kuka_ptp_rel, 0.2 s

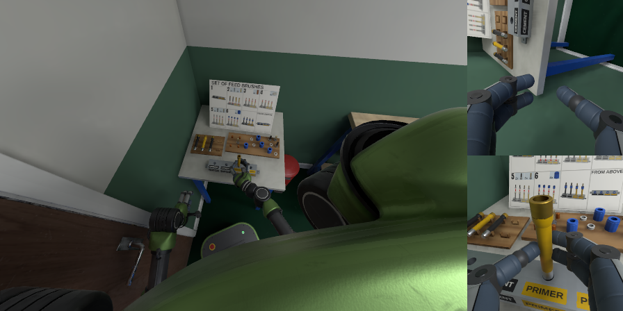R joints -4 -36 113 91 -21 3, 443 -201 100, 93 -26 -25, -26 -96 2, 9, tips 0 -13 143, 12 13 146, -12 13 146. L joints -25 -31 137 0 -98 -1, 349 93 114, 67 -33 -66, -60 29 -75, 26, tips 0 22 145, 12 -21 147, -12 -21 147. Torso joints 705. Base. Head -22 60. Camera 92 -26 845, 46 -19 -86, -38 -92 0

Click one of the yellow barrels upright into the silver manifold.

R: PTP_REL {A1 -0.06, A2 0.31, A3 -0.98, A4 1.77, A5 0.03, A6 -1.88}
R: GRIP(0.0)
L: GRIP(26.0)
